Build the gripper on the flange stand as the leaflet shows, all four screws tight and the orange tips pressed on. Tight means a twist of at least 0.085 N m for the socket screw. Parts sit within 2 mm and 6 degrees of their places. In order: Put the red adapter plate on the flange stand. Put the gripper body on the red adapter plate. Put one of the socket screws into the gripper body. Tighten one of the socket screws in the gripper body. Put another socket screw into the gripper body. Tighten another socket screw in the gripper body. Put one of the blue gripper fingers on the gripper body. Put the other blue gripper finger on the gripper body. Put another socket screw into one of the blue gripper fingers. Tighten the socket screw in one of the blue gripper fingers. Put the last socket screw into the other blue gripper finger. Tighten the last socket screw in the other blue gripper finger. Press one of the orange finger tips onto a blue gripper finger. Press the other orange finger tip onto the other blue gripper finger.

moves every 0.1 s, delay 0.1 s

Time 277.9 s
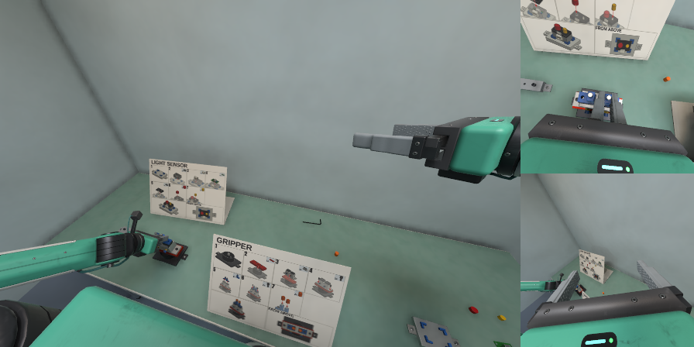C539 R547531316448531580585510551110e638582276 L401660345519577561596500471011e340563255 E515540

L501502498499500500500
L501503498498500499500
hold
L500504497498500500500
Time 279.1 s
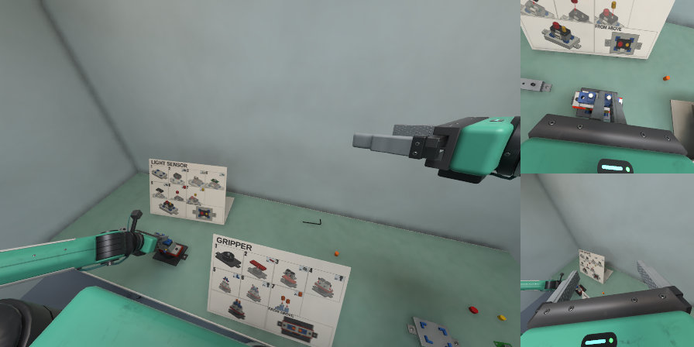C539 R547531316448531580585510551110e637582275 L401660345519578559596499471011e340563256 E515540

L501499499500500500515
L501499499500500500507
hold
hold
L500499498
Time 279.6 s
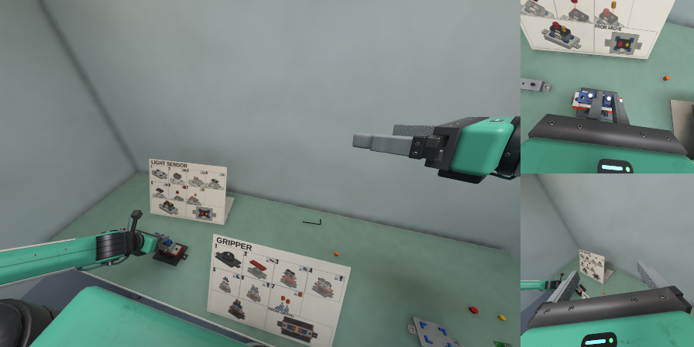C539 R547531316448531580585510551110e637582275 L401660345519578559596499471018e340563256 E515540

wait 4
L501499499
hold
hold
L501493497500500500509
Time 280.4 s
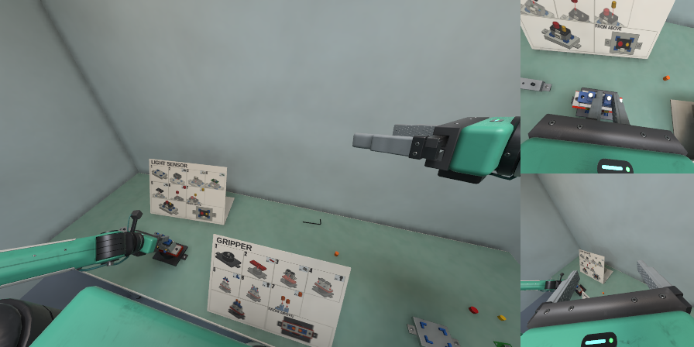C539 R547531316448531580585510551110e637582275 L401660345519578559596499471018e340563256 E515540

L500487495
L499479492
L496474491500499500500
L488475498497494499500
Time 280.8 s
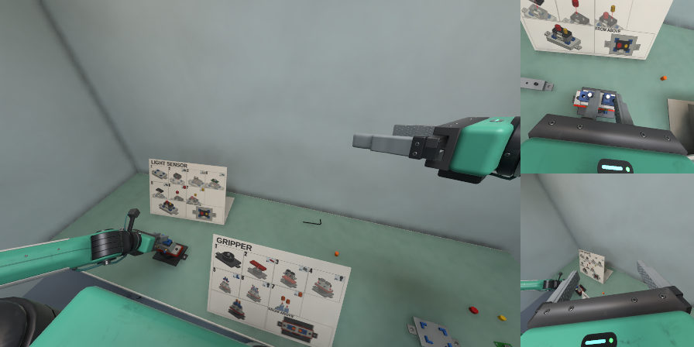C539 R547531316448531580585510551110e637582275 L400655343519578559596499471027e339561251 E515540

L477482508493488498500
L468494516489482497500
L463505519486478497500
L461511520485476496500
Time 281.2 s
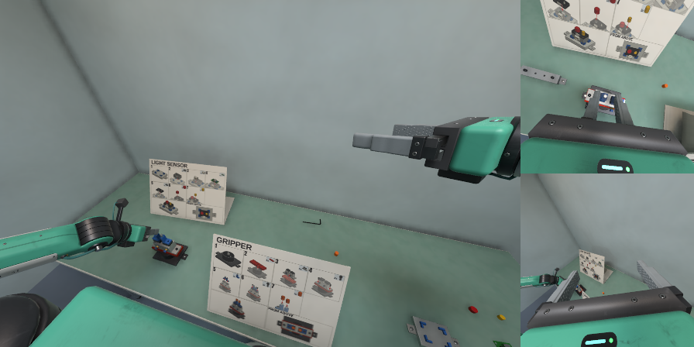C539 R547531316448531580585510551110e637582276 L391648346512583554599494487027e339557249 E515540

L461512518485476496500
L461513517485475497500
L462514516485475497500
L464516516486476497500
